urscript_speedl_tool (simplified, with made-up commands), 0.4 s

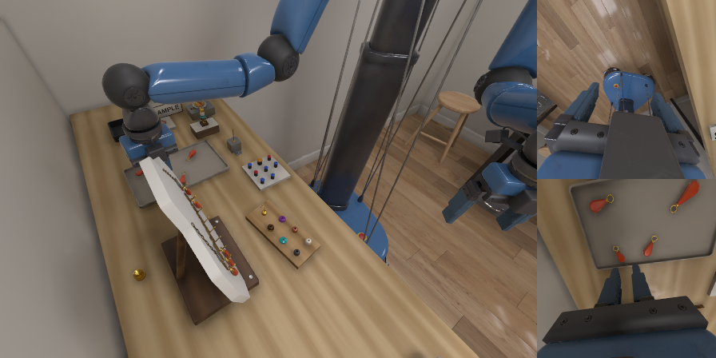R -234 440 400, -2 100 0, 78 2 62, 22. L 424 387 268, 0 100 0, -99 0 13, 94. Base. Camera 509, 3 74 67, 100 -4 0

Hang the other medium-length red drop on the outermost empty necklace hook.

right: speedl(in_tool([0.000, -0.024, 0.047, -0.06, -0.04, 0.06]), a=5)
right: rq_move(194)
left: speedl(in_tool([0.000, 0.000, 0.000, 0.00, 0.00, 0.00]), a=5)
left: rq_move(0)
set_base([0.000, 0.000, 0.000])
